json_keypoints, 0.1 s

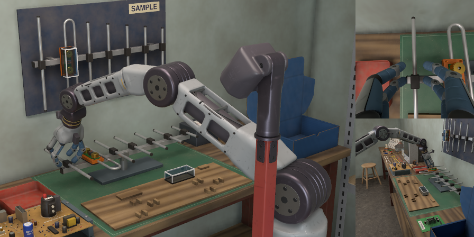R 1134 174 107, 41 1 -91, 0 -100 -1, 36, tips 18 -26 147, 18 26 147, -18 26 147, -18 -26 146. Base. Camera -452 968 806, 74 -60 -31, -63 -78 0
{"arm": {"points": [1085.1, 173.7, 216.5, 1134.2, 202.3, 107.1, 1133.9, 146.4, 106.7], "thumb": [18.4, -26.2, 146.9], "index": [18.4, 25.7, 146.8], "middle": [-18.4, 25.7, 146.7], "ring": [-18.4, -25.8, 146.3]}, "base": [0.0, 0.0, 0.000]}

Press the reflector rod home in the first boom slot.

{"arm": {"points": [1085.1, 173.7, 219.9, 1134.2, 202.3, 110.6, 1133.9, 146.4, 110.2], "thumb": [18.4, -25.6, 146.8], "index": [18.4, 25.6, 146.7], "middle": [-18.4, 24.8, 145.9], "ring": [-18.4, -26.2, 146.4]}}
